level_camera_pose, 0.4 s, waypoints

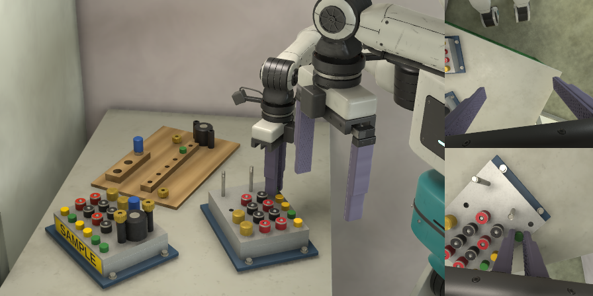R 118 821 1354, 0 100 0, 53 0 85, 16. L 155 551 909, 0 100 0, 40 0 -91, 128. Base. Camera 894, 0 47 88, 100 -1 0
R529705588500600500553500585016 L539638477500600500540500409128 B500500500

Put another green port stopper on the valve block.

R529707588500600500553500585008
